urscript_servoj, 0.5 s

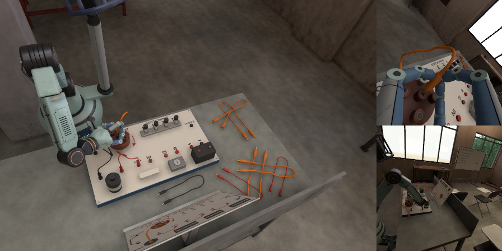R joints 2 16 118 57 94 -71, 282 199 139, -47 85 -25, 84 51 17, 12, tips 0 -18 133, 10 8 132, -9 7 130. Torso joints 128. Base. Camera 979 92 1047, -52 33 -79, 43 90 10
servoj([0.0337, 0.2816, 2.0577, 0.9916, 1.6453, -1.2411])
rq_move(233)
set_thumb([0.000, -0.018, 0.133])
set_index([0.010, 0.008, 0.132])
set_middle([-0.009, 0.007, 0.130])
set_torso([0.128])
set_base([0.000, 0.000, 0.0000])

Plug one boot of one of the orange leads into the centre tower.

servoj([0.0271, 0.2993, 2.0600, 0.9971, 1.6330, -1.2542])
rq_move(254)
set_thumb([0.000, -0.011, 0.129])
set_index([0.006, 0.001, 0.128])
set_middle([-0.006, 0.003, 0.128])
